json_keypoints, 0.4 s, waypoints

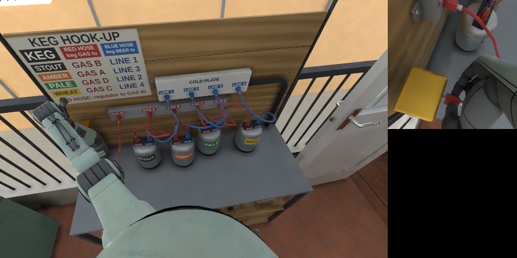R 657 474 231, 24 54 -80, -5 -82 -57, 4, tips 22 39 128, 24 71 130, 8 54 75, -13 52 68. Base. Camera 105 -6 946, 63 -5 -78, -9 -100 0
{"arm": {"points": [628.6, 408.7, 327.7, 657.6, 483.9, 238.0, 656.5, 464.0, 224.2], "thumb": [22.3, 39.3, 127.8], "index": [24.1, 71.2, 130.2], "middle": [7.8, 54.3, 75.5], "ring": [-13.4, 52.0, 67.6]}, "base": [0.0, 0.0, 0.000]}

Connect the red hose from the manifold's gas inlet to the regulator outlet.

{"arm": {"points": [638.5, 412.4, 329.4, 669.9, 484.8, 238.4, 668.3, 468.4, 227.0], "thumb": [26.4, 60.4, 116.8], "index": [28.2, 51.8, 120.0], "middle": [7.8, 53.5, 75.9], "ring": [-13.4, 51.9, 67.7]}}
